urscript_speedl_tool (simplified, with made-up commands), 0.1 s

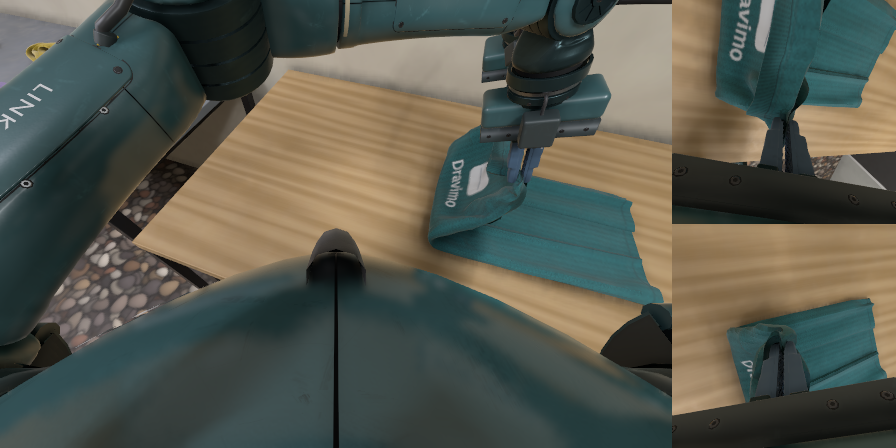R 331 276 448, 42 89 15, 87 -35 -35, 4. L 267 273 264, 33 94 -12, 89 -35 -30, 5. Base. Head 0 57. Camera 1277, 0 84 54, 100 0 0

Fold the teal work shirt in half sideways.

right: speedl(in_tool([0.000, 0.000, 0.000, 0.00, 0.00, 0.00]), a=5)
right: rq_move(255)
left: speedl(in_tool([0.000, 0.000, 0.000, 0.00, 0.00, 0.00]), a=5)
left: rq_move(245)
set_base([-0.025, -0.070, 0.00])
set_head([0.00, 0.00])
